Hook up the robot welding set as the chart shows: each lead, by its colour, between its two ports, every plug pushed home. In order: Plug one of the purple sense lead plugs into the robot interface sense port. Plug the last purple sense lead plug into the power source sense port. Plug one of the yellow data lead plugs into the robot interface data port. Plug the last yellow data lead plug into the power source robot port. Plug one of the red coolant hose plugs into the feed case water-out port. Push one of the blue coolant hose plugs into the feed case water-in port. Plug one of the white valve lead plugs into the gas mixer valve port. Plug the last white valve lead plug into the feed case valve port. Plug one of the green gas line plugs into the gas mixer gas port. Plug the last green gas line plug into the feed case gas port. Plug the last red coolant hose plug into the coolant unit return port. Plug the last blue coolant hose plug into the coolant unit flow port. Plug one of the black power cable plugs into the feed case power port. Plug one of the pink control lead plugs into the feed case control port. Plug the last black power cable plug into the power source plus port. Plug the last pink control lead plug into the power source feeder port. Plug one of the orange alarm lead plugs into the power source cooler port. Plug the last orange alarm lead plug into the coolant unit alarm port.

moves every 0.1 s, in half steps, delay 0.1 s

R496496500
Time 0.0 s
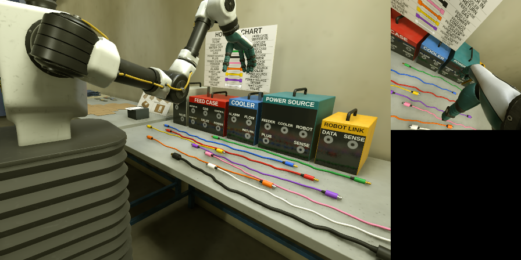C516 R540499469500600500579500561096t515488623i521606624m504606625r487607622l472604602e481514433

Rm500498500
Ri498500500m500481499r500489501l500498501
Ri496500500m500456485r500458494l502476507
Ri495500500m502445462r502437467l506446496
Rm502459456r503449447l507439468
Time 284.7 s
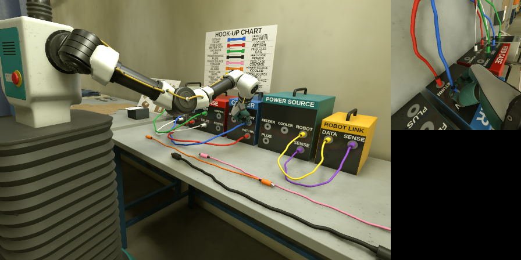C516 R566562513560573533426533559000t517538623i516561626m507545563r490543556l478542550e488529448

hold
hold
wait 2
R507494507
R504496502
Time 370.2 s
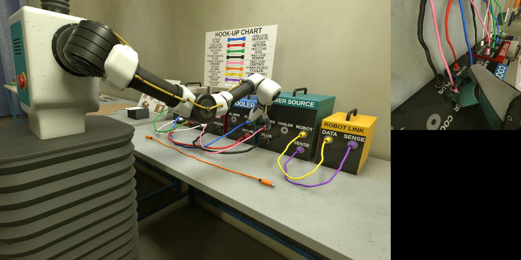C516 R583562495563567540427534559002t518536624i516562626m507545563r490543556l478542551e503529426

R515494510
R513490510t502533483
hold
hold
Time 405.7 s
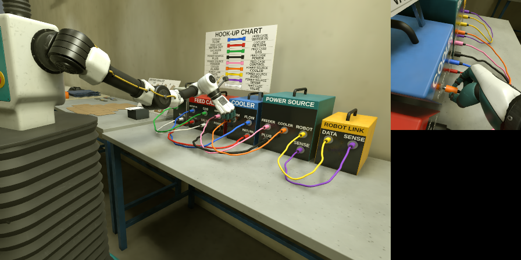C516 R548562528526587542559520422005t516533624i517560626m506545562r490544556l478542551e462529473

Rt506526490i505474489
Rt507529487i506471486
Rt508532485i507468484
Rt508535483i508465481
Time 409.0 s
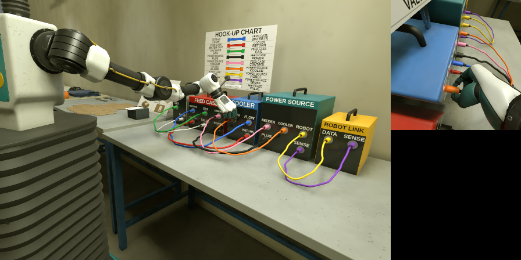C516 R550562530526587542559520422004t511534623i516562626m506545563r490544556l478542551e463521476

R495496495t503493500i500505499m500498504r500498503l500498504
R493492493t502495500i500503499m500497505r500499503l500499503
R491486491t501498501i500501500m500499505r500499505l501498505
R491478487500498500500m500500503r500499503l501499503
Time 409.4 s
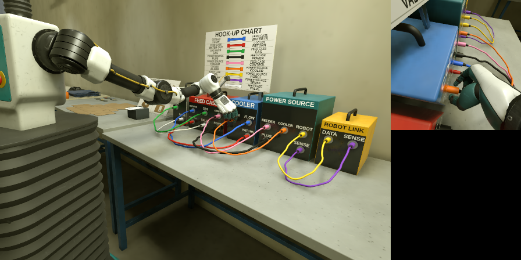C516 R550562530526587542559520422013t515527624i515567625m506543566r490542558l478540553e462524475

R490468483498494500500m500500502r500497504
R488458478496488502500i500499500m500500502r500498504l500500502
R482454478494478503500m500500502
R481454478491470505500m500500502r500500502l500500502
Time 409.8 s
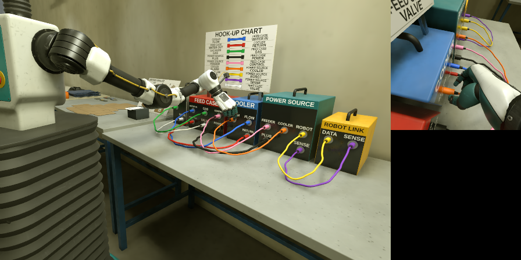C516 R549557527525588542562519424013t515527624i515567625m507543569r490540563l478539556e463528472

R478458479489464507500m500500502r500500502
R480460482487462507500m500500502l501500502
R480462482487460507500m500500502
R480462482487458507500m500500502
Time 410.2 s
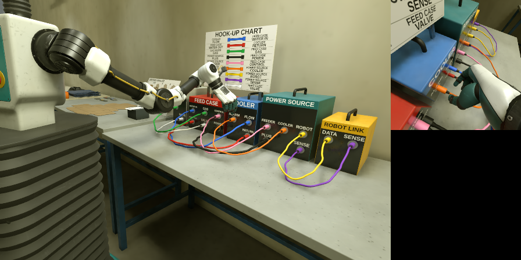C516 R545550523512591540577517438013t515527625i515567625m507543571r490540566l478539559e465532467

R480462482487460507500
R480464484489464507500m500501502
R483470488491472505500
R487478492496480504500
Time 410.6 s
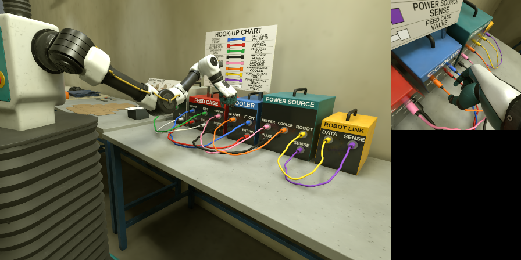C516 R541543520498594533590516459013t515527625i515567625m507543573r490540566l479539560e468532463

R493488495498490502500
hold
hold
hold
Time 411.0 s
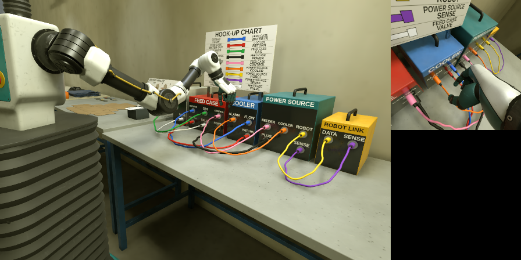C516 R540541518494595531593517467013t515527625i515567625m507544574r490540566l479539560e469532462

hold
hold
hold
R496494498
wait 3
R491492491502500496500t500488500i500512500
R480486482507500493500t500487500i500513500
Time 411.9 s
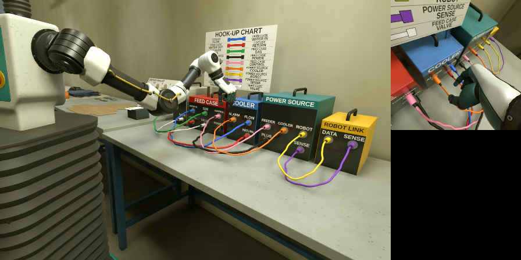C516 R540541518494595531593517467013t515527625i515567625m507544574r490540566l479539560e469532462

R466476468514500486500
R455468454518500482500
R446462445523500479500
R442460443525500477500
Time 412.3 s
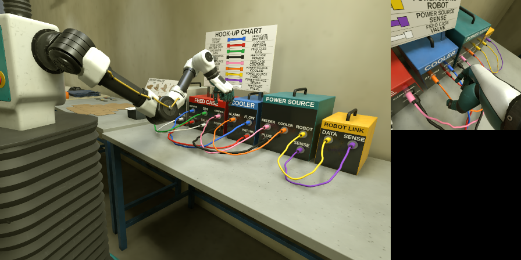C516 R535538513502592538594512467032t515515625i515579625m507544574r490540566l479539560e470539453

R440460443525500477500
R442460443525500477500
R444460445523498477500
R448462449521498478500
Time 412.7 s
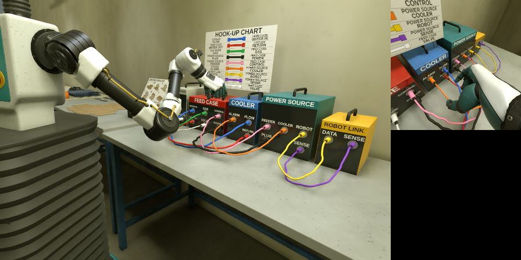C516 R525530503516583553595502468032t515514625i515580625m507544574r490540566l479539560e473546431

R458470461518500484500
R469480476513500489500
R481490492
hold
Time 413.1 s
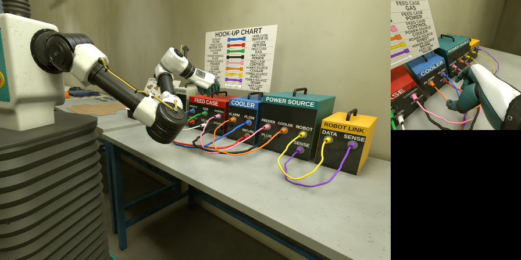C516 R517525494526574562594494468032t515514625i515580625m507544574r490540566l479539560e481536406

hold
R497496506
hold
hold
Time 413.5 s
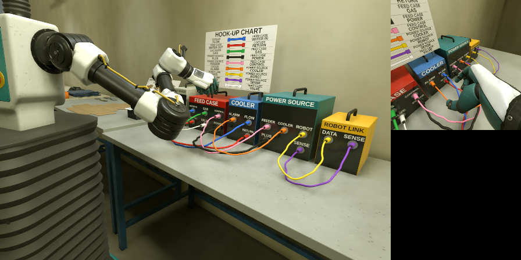C516 R516524494526573563595494468032t515514625i515580625m507544574r490540566l479539560e482533404

hold
hold
hold
hold
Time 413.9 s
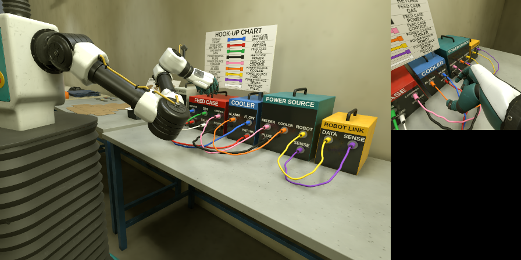C516 R517524494526573563595494468032t515514625i515580625m507544574r490540566l479539560e482533404

hold
hold
hold
